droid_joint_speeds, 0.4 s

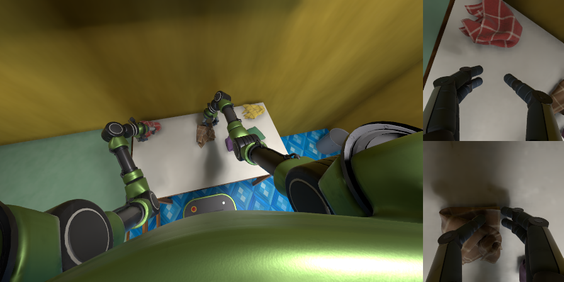R joints -4 31 55 40 -87 88, 644 -112 24, 0 0 -100, 6 -100 0, 26, tips 0 -22 146, 12 21 147, -12 21 147. L joints 18 7 102 47 -90 97, 573 276 116, 29 -4 -96, 35 -93 14, 36, tips 0 27 146, 12 -26 146, -12 -26 147. Torso joints 647. Base. Head -11 63. Camera 97 -11 853, 44 -9 -89, -19 -98 0

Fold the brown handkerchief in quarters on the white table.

[0.00, 0.01, -0.02, 0.00, 0.02, -0.01, 0.80, 0.000, 0.000, 0.000, 0.000, 0.000, 0.000, 0.000, 0.000, 0.000, 0.00, 0.00, 0.00, 0.00, 0.00, 0.00, 0.71, 0.000, 0.000, 0.000, 0.000, 0.000, 0.000, 0.000, 0.000, 0.000, 0.000, 0.000, 0.000, 0.000, 0.00, 0.00]
